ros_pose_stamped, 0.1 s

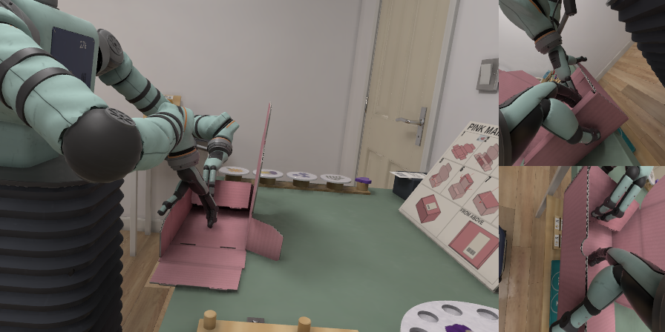R 363 -72 829, -14 -40 -91, 71 59 -37, 81, tips 14 -22 97, 15 104 95, 4 96 99. L 392 73 842, 0 -22 -97, 1 97 -22, 43, tips 13 -12 105, 18 -68 106, 3 -68 106. Base. Camera 480 -812 1117, 1 98 -21, 100 1 8
right_pose: {position: {x: 0.3626, y: -0.0724, z: 0.8287}, orientation: {x: 0.396, y: 0.893, z: -0.215, w: 0.015}}
right_gripper: {position: 0.0806}
right_thumb: {thumb_x: 0.0142, thumb_y: -0.0223, thumb_z: 0.0968}
right_index: {index_x: 0.0146, index_y: 0.1042, index_z: 0.0947}
right_middle: {middle_x: 0.0038, middle_y: 0.0963, middle_z: 0.0990}
left_pose: {position: {x: 0.3922, y: 0.0730, z: 0.8422}, orientation: {x: 0.007, y: 0.994, z: -0.113, w: 0.002}}
left_gripper: {position: 0.0433}
left_thumb: {thumb_x: 0.0126, thumb_y: -0.0119, thumb_z: 0.1047}
left_index: {index_x: 0.0179, index_y: -0.0679, index_z: 0.1056}
left_middle: {middle_x: 0.0031, middle_y: -0.0677, middle_z: 0.1056}
base: {forward: 0.0000, left: 0.0000, turn_left: 0.000}

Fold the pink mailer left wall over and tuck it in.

right_pose: {position: {x: 0.3619, y: -0.0757, z: 0.8218}, orientation: {x: 0.392, y: 0.891, z: -0.230, w: 0.005}}
right_thumb: {thumb_x: 0.0132, thumb_y: -0.0222, thumb_z: 0.0969}
right_index: {index_x: 0.0175, index_y: 0.1001, index_z: 0.0973}
right_middle: {middle_x: 0.0030, middle_y: 0.1001, middle_z: 0.0990}
left_pose: {position: {x: 0.3930, y: 0.0729, z: 0.8417}, orientation: {x: 0.007, y: 0.994, z: -0.113, w: 0.001}}
left_gripper: {position: 0.0279}
left_thumb: {thumb_x: 0.0126, thumb_y: -0.0149, thumb_z: 0.1047}
left_index: {index_x: 0.0179, index_y: -0.0649, index_z: 0.1056}
left_middle: {middle_x: 0.0032, middle_y: -0.0669, middle_z: 0.1058}
base: {forward: -0.0001, left: -0.0001, turn_left: 0.000}
